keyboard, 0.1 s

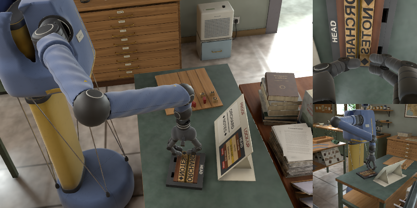R 41 1243 1112, 0 100 0, -98 0 18, 19, tips 0 -22 158, 15 20 160, -15 20 160. Camera 1289, -5 64 77, 100 7 0

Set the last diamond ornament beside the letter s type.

> f1 s1 x15
